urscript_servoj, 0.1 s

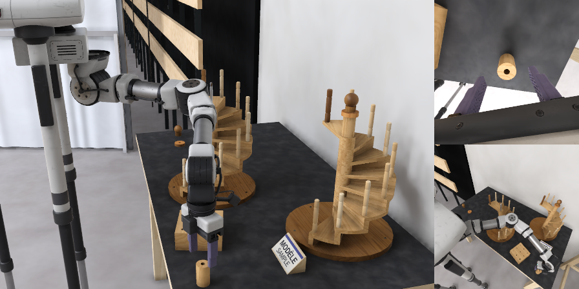R joints 32 92 104 73 84 77 -127, 475 -569 86, 0 0 -100, 39 -92 0, 70. Torso joints 683. Base. Camera 281 -1510 746, 22 91 -36, 97 -24 0
servoj([0.5572, 1.6003, 1.8115, 1.2762, 1.4720, 1.3495, -2.2152])
rq_move(93)
set_torso([0.683])
set_base([0.000, 0.000, 0.0000])

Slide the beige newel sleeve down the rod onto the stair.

servoj([0.5624, 1.5791, 1.8249, 1.2656, 1.4859, 1.3307, -2.2131])
set_base([0.000, 0.000, 0.0005])
